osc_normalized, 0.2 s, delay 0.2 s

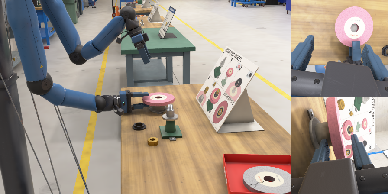R 524 10 55, 99 10 0, 0 -1 100, 45. L 540 92 230, 36 -10 -93, -12 -99 6, 94. Base. Camera 444 -1521 597, 5 94 -33, 100 -6 -3

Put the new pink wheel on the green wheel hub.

[0.005, -0.002, 0.000, 0.000, 0.000, 0.000, 0.05, 0.000, 0.000, 0.000, 0.000, 0.000, 0.000, -1.00, 0.000, 0.000, 0.000]
